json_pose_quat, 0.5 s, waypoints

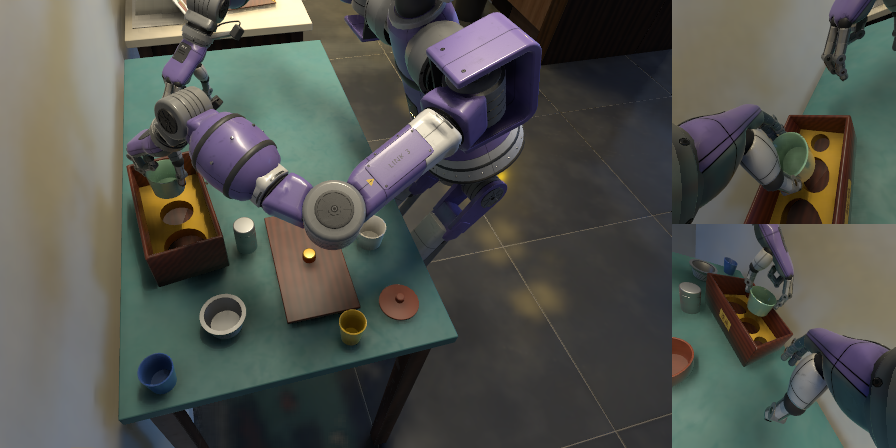R 488 -217 155, 0 0 -100, 86 50 0, 75, tips 15 2 125, 24 92 126, 6 91 125, -10 41 66. L 582 -21 152, 1 0 -100, -71 70 -1, 63, tips 15 -8 125, 24 -87 126, 6 -86 125, -10 -43 56. Base. Camera 537 707 820, -26 -57 -77, -93 37 4
{"right": {"position": [0.488, -0.217, 0.155], "rotation": [0.001, -0.499, -0.867, -0.001], "gripper": 0.075, "thumb": [0.015, 0.002, 0.125], "index": [0.024, 0.092, 0.126], "middle": [0.006, 0.091, 0.125], "ring": [-0.010, 0.041, 0.066]}, "left": {"position": [0.582, -0.021, 0.152], "rotation": [0.002, -0.384, 0.923, -0.002], "gripper": 0.063, "thumb": [0.015, -0.008, 0.125], "index": [0.024, -0.087, 0.126], "middle": [0.006, -0.086, 0.125], "ring": [-0.010, -0.043, 0.056]}, "base": [0.000, 0.000, 0.000]}

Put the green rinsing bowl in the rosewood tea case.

{"right": {"index": [0.024, 0.092, 0.125]}, "left": {"position": [0.584, -0.019, 0.116], "rotation": [-0.013, -0.384, 0.923, -0.008], "gripper": 0.048, "thumb": [0.016, -0.026, 0.123], "index": [0.023, -0.078, 0.126], "middle": [0.006, -0.077, 0.124], "ring": [-0.010, -0.042, 0.056]}}
